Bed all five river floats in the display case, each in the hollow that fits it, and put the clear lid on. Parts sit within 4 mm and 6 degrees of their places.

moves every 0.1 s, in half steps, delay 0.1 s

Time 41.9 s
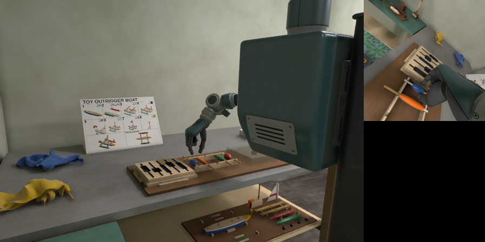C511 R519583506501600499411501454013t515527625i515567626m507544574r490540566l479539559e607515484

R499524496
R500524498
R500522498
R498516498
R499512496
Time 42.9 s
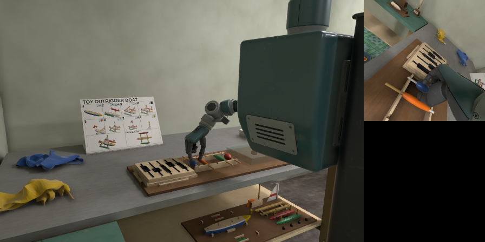C511 R519590506502600499411501454013t515527625i515567626m507544574r490540566l479539559e606519483

hold
Ri500498500
hold
R500502498t500503500i500499500
Rt500506500i500500499
R500504500i500500499
Rt500505500i500499500
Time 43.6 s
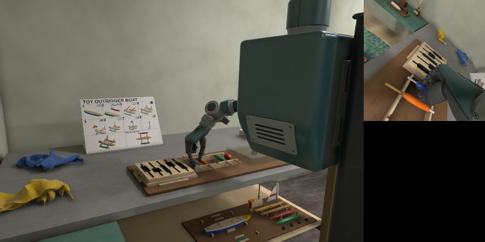C511 R519590506502600499411501454010t515531625i515568625m507544574r490540566l479539559e606519483

R500500498t500505500i500502501
R500496498t500505500
R500488498t500505500i500501500
R500470498t500505500
R499452496502504500500t500505500e512470503
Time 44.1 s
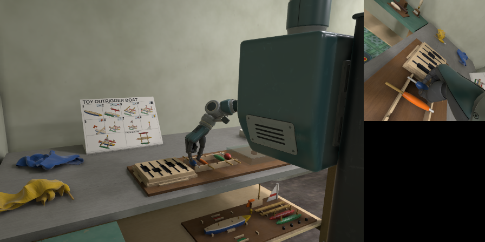C511 R519589506502600499411501454004t515538625i515570626m507544574r490540566l479539559e606519483

R493450493502514500500t500502500i500498500
R487456490500528500500t500505498i500493499m500500499r500500499l500500499
R480474485500548498500t500502500i500498500m499500500r499500500l500500501
R474488483500564498500i500495500l500500501
R472496480500566500500i500496500m500500501r500500501l500500501
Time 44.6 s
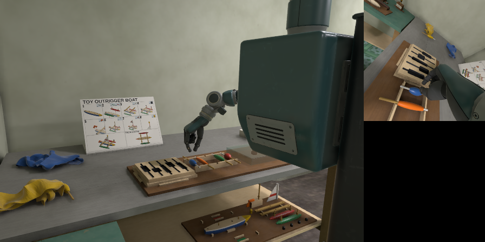C511 R516579505503600499402503479000t515543624i515566626m506544574r490540566l479539560e610512484

R472498482500562500500e496460503
R474498483500560500500i501495500
R474498481500560500500i501496500
R474498481500560500500i501496500
R474498483500562500500i500496500
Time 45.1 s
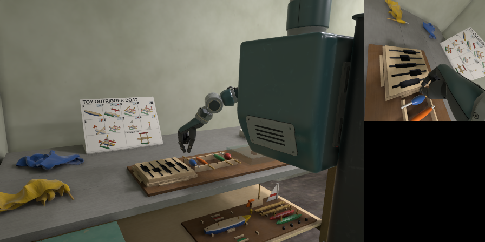C511 R509579500503600498406503535000t515543625i516559626m506544574r490540566l479539560e608503485

R470498480500572500500i500496500
R465498477502586500500i500495500
R461498475502594498500i501494500
R459498475502596498500t501505498i501495498m500500499r500500499l500500499
R461500473502594498500t500507497i501492497m500500497r500500497l501500497
